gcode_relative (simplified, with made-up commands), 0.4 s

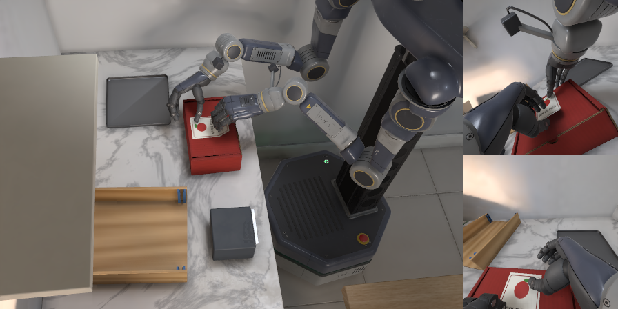R 542 -121 96, 22 64 -74, 94 -33 0, 43, tips 18 17 125, 21 75 125, 4 74 125, -12 75 122, -28 76 109. L 447 -73 111, 42 -10 -90, -89 15 -43, 20, tips 15 -27 124, 21 -62 125, 4 -62 125, -13 -62 122, -28 -65 110. Base. Camera 758 767 1321, -21 -50 -84, -95 30 6

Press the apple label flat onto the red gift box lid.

T1 G91 G1 X-0.4 Y0.1 Z0.2 A0.0 B0.0 C0.0 S38.8
T1 M100 (thumb) -2.2 1.6 -0.6
T2 G91 G1 X-5.1 Y7.4 Z4.6 A0.9 B-4.5 C0.6 S18.5
T2 M100 (thumb) 0.3 -1.2 0.0
